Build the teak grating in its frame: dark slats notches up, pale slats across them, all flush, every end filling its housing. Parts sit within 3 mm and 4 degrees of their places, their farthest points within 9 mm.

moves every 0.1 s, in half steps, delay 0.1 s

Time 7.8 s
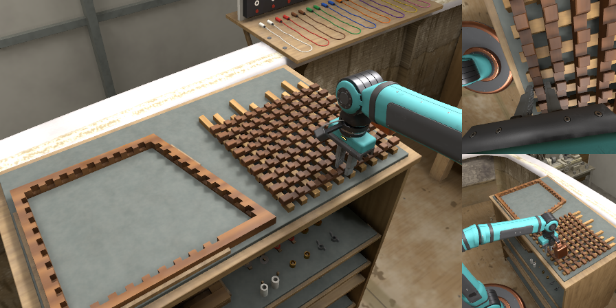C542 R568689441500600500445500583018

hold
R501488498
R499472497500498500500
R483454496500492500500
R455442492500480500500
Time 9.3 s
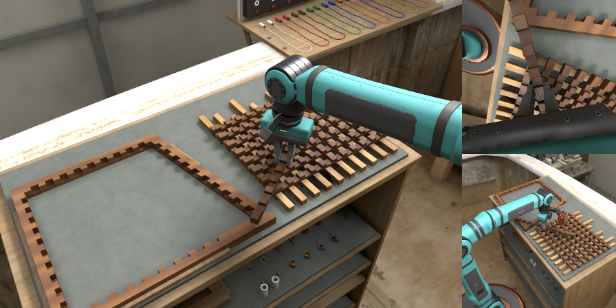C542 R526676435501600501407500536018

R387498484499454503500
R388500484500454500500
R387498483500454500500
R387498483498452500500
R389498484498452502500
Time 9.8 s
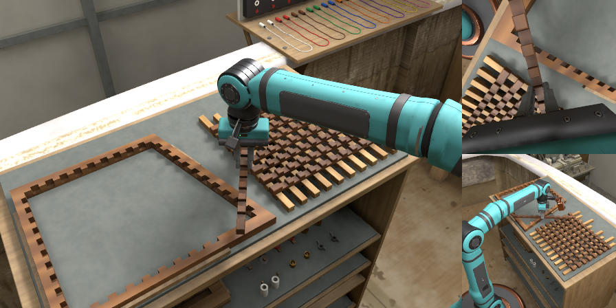C542 R502677432501600501400501502018

R390498484498452502500
R389498483498452502500
R389500483498454502500
R391504484498454501500
R394506483499456502500
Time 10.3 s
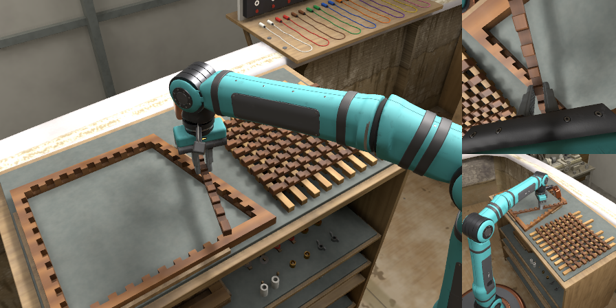C542 R477677429501600499406501466018

R409512485500462500500
R432520490500470500500
R460524494500482500500
R480520497499490502500
R495514497
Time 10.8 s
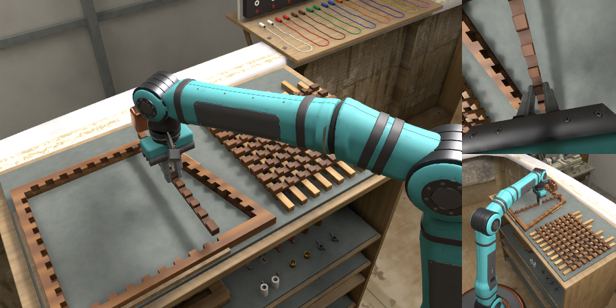C542 R461681427501600499416501445018

R501506498
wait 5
R503496499
hold
hold
R503500499
R504504498
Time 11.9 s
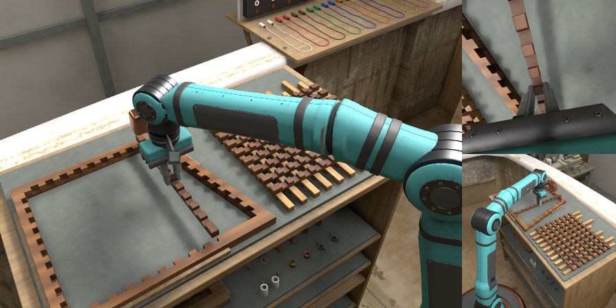C542 R461683427501600499417500444018

R504508498
R502510497
R501506498
hold
R503498499
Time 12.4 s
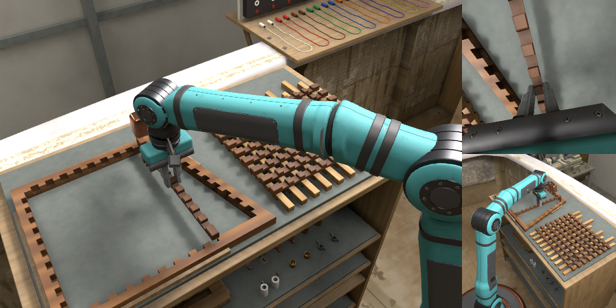C542 R461685427501600499417500444018

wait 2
R503502499
R503506499
R500506500
R500504500
R500502500
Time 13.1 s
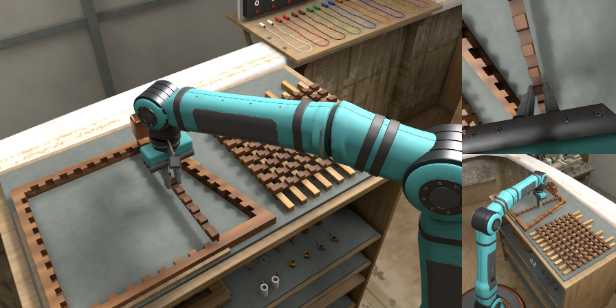C542 R461686427501600499417500444018

R501502503
R501502503502500501500
R502504501503500502500
R501508498
R501510498
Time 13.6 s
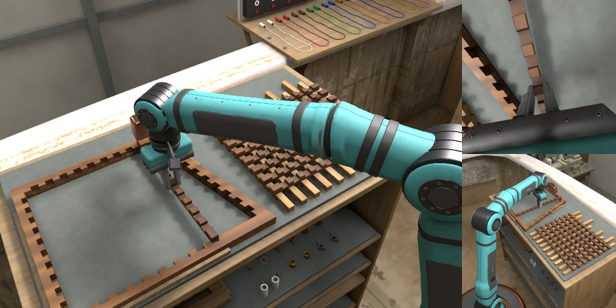C542 R460688427500600500417500444018

R503514499
R503518499
R503522499
R503522499
R503522499
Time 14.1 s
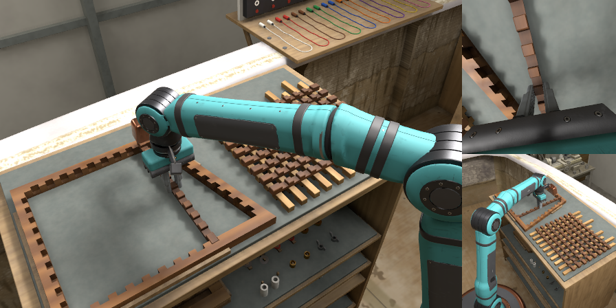C542 R461690427500600501417500444018

R501518498
hold
hold
R501506498
R503502499
R503500499
hold
hold
R503496499
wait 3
R503496499500500500511
hold
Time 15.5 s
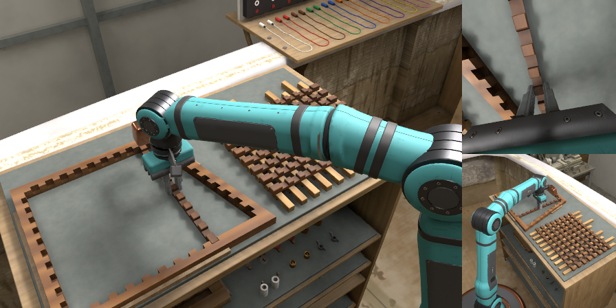C542 R461692427500600500417500444018

hold
hold
hold
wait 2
R501480498
R502458497
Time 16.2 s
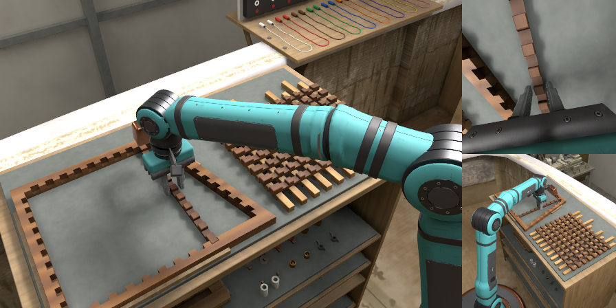C542 R461692427500600500417500444029

R514442500500506500500
R531438504500512500500
R557448511500524500500
R580460515500534500500
R597474519500542500500
